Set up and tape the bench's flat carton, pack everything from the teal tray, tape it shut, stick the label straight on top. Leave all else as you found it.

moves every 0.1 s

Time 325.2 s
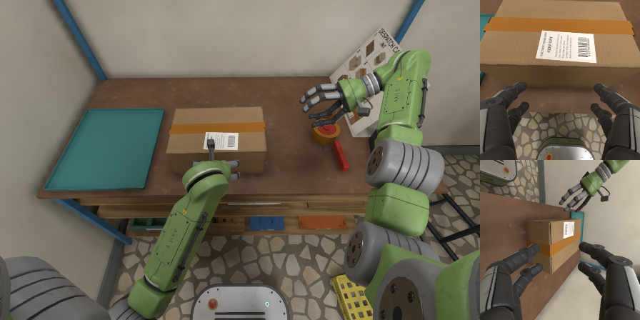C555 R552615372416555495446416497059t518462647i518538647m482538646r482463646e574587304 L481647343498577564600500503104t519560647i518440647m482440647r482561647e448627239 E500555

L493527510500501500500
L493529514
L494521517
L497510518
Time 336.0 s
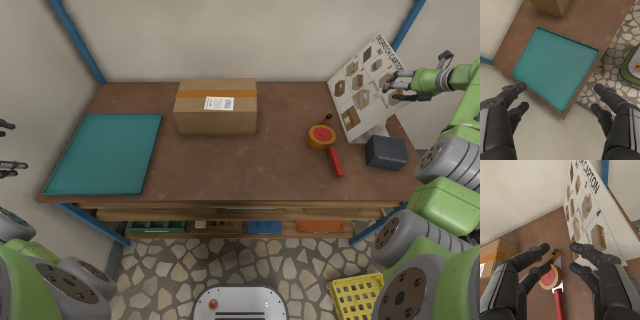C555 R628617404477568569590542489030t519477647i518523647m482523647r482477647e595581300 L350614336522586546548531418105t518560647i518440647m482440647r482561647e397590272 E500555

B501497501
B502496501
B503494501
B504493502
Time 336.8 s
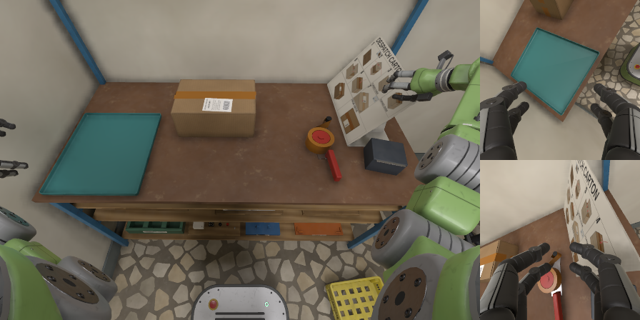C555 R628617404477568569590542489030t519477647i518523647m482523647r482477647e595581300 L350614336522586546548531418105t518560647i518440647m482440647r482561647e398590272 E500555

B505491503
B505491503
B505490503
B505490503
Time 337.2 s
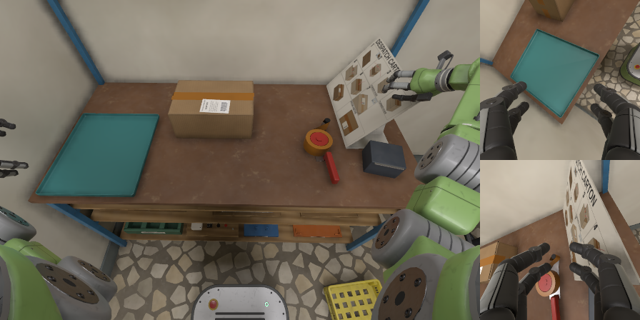C555 R628618404477568569590542489030t519477647i518523647m482523647r482477647e595581300 L350614337522586546548531418105t518560647i518440647m482440647r482561647e397590272 E500555

B505490503
B505490503
B506490503
B506490503
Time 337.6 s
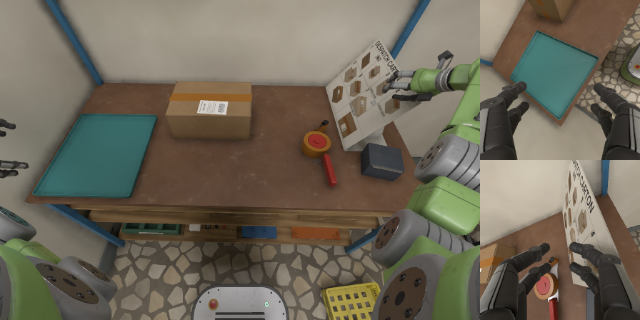C555 R628618404477568569590542489030t519477647i518523647m482523647r482477647e595581300 L350614337522586546548531418105t518560647i518440647m482440647r482561647e397590272 E500555

B505491503
B505491503
B505491503
B504492503
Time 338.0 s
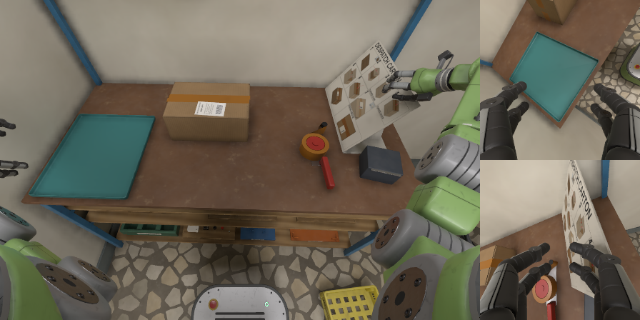C555 R628618404477568569590542489030t519477647i518523647m482523647r482477647e595581300 L350614336522586546548531418105t518560647i518440647m482440647r482561647e397590272 E500555

B503493503
B503494502
B503494502
B503495501
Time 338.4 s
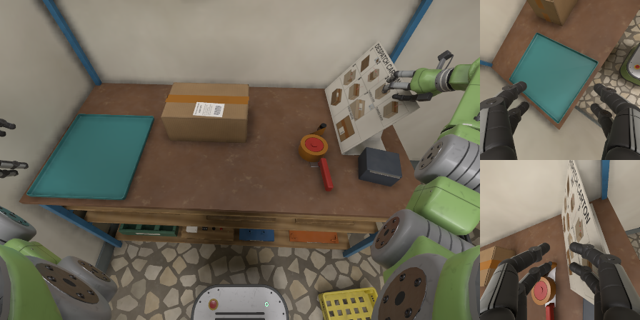C555 R628618404477568569590542489030t519477647i518523647m482523647r482477647e595581300 L350614336522586546548531418105t518560647i518440647m482440647r482561647e397590272 E500555

B503496501
B502497501
B501497501
hold
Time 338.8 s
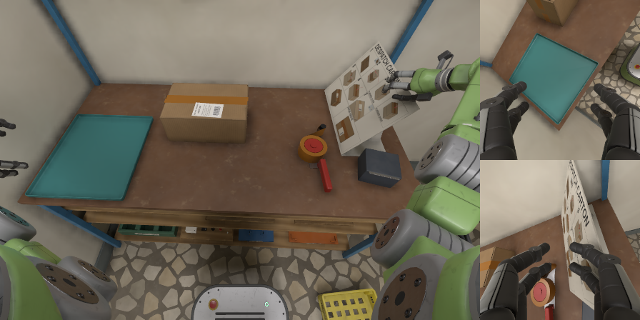C555 R628618404477568569590542489030t519477647i518523647m482523647r482477647e595581300 L350614336522586546548531418105t518560647i518440647m482440647r482561647e398590272 E500555

hold
hold
hold
B501499501
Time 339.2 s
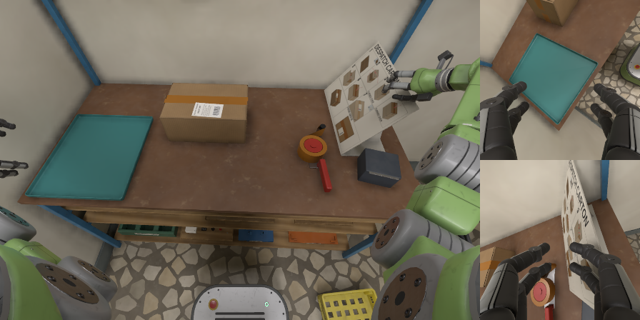C555 R628618404477568569590542489030t519477647i518523647m482523647r482477647e595581300 L350614337522586546548531418105t518560647i518440647m482440647r482561647e398590272 E500555

hold
B501498501
hold
B501497500
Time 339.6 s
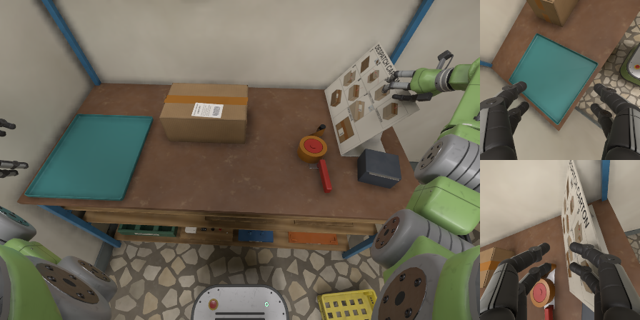C555 R628618404477568569590542489030t519477647i518523647m482523647r482477647e595581300 L350614336522586546548531418105t518560647i518440647m482440647r482561647e397590272 E500555

B502497501
B502497501
B502497501
B502497501
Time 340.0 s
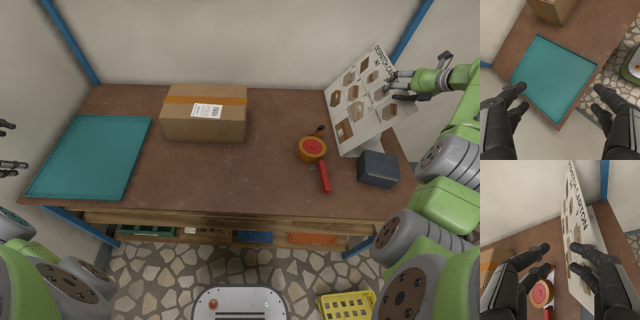C555 R628618404477568569590542489030t519477647i518523647m482523647r482477647e595581300 L350614337522586546548531418105t518560647i518440647m482440647r482561647e398590272 E500555

B502496501
B502496501
B502496501
B502496502
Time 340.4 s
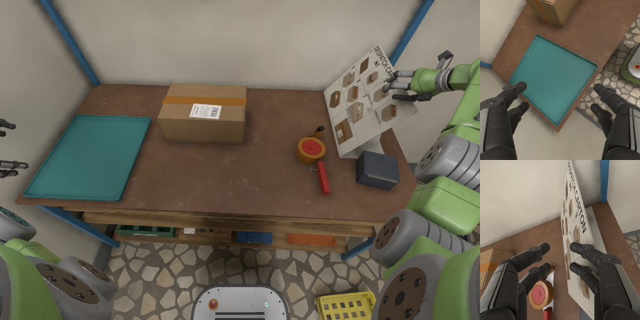C555 R628618404477568569590542489030t519477647i518523647m482523647r482477647e595581300 L350614336522586546548531418105t518560647i518440647m482440647r482561647e397590272 E500555

B502495502
B503495502
B503495501
B503495501
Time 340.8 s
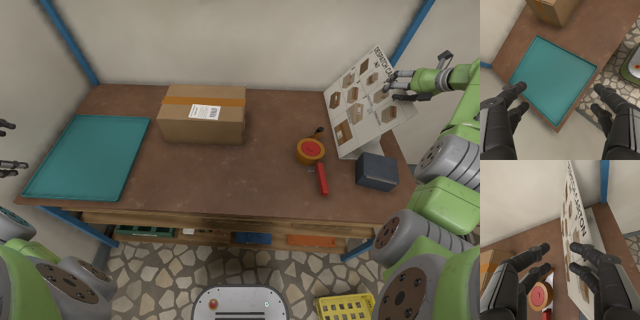C555 R628617404477568569590542489030t519477647i518523647m482522647r482477647e595581300 L350614337522586546548531418105t518560647i518440647m482440647r482561647e398590272 E500555

B502495501
Rm500501500 B503495502
B503495502
B503495502
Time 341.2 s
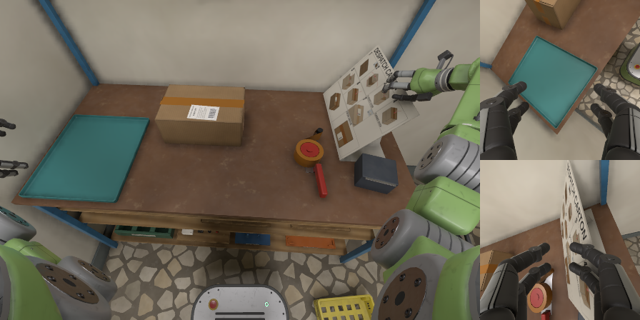C555 R628617404477568569590542489030t519477647i518523647m482522647r482477647e595581300 L350614337522586546548531418105t518560647i518440647m482440647r482561647e398590272 E500555

B502495501
B502495501
Rm500502500 B503495502
B503495502
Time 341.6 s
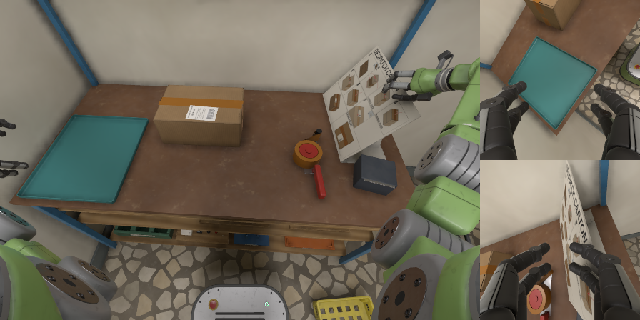C555 R628617404477568569590542489030t519477647i518523647m482523646r482477647e595581300 L350614337522586546548531418105t518560647i518440647m482440647r482561647e398590272 E500555

B503495502
B502495501
B502495501
B502496501
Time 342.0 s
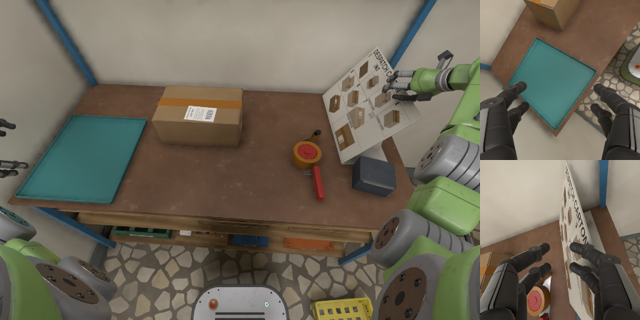C555 R628618404477569569590542489030t519477647i518523647m482523646r482477647e595581300 L350614337522586546548531418105t518560647i518440647m482440647r482561647e398590272 E500555

B503496502
B503496502
B502496501
B502496501
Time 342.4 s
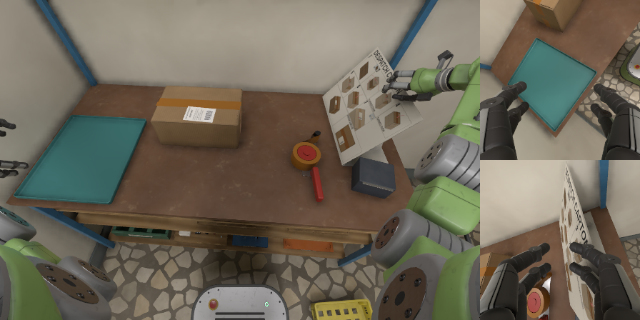C555 R628618404477569569590542489030t519477647i518523647m482523646r482477647e595581300 L350614337522586546548531418105t518560647i518440647m482440647r482561647e398590272 E500555

B502497501
B501497501
B501497501
hold
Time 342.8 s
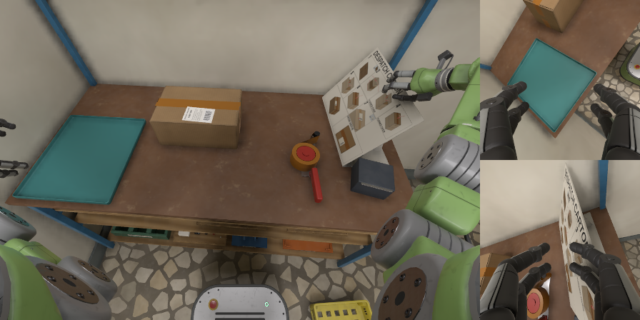C555 R628617404477568569590542489030t519477647i518523647m482523646r482477647e595581300 L350614337522586546548531418105t518560647i518440647m482440647r482561647e398590272 E500555

B501498501
B501498500
hold
hold
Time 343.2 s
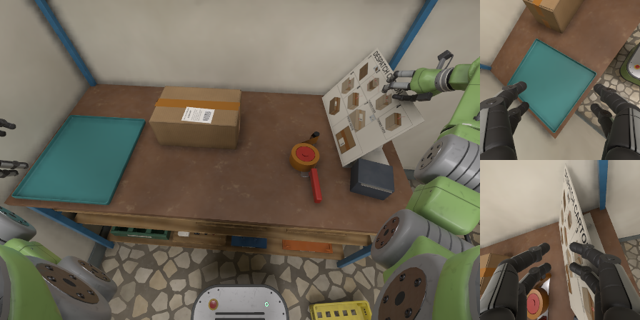C555 R628618404477568569590542489030t519477647i518523647m482523646r482477647e595581300 L350614337522586546548531418105t518560647i518440647m482440647r482561647e398590272 E500555

Rm500500501 B501499501
hold
hold
Rm500499500 B500499500
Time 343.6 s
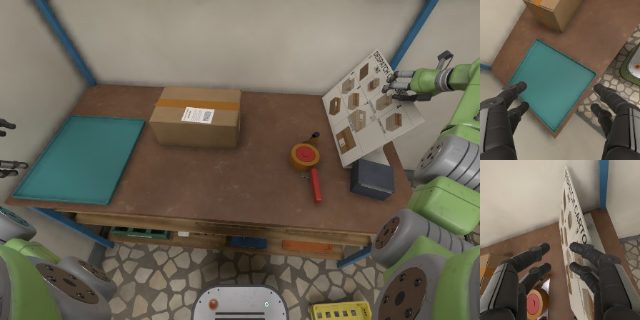C555 R628618404477568569590542489030t519477647i518523647m482523647r482477647e595581300 L350614336522586546548531418105t518560647i518440647m482440647r482561647e398590272 E500555

Rm500500499 B501498500
Rm500500499 B502496501
B503495502
B503493502
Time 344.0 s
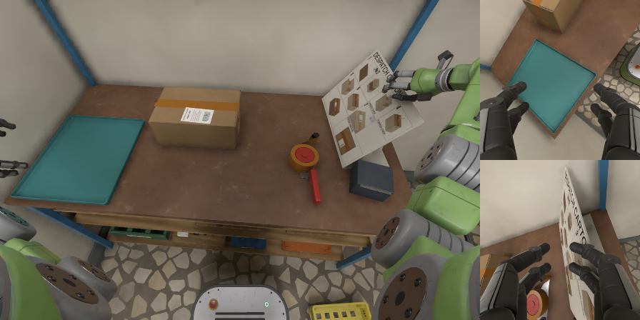C555 R628617404477568569590542489030t519477647i518523647m482522646r482477647e595581301 L350614337522586546548531418105t518560647i518440647m482440647r482561647e398590272 E500555

B504492502
B505492503
Rm500502501 B505491503
B505491503
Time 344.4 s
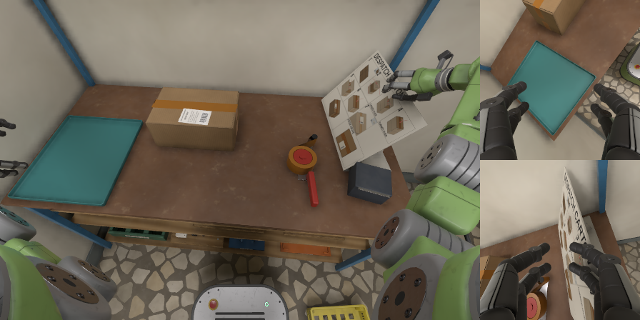C555 R628617404477569569590542489030t519477647i518523647m482522647r482477647e595581300 L350614337522586546548531418105t518560647i518440647m482440647r482561647e397590272 E500555

B505490503
Rm500502500 B505491503
B505490503
B505491503
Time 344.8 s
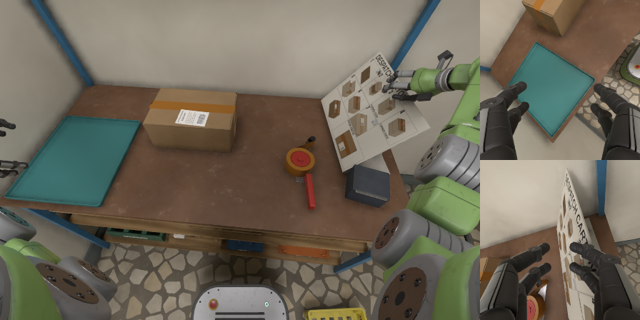C555 R628617404477569569590542489030t519477647i518523647m482523647r482477647e595581300 L350614337522586546548531418105t518560647i518440647m482440647r482561647e397590272 E500555

B505491503
B504493502
B503494502
B502495502
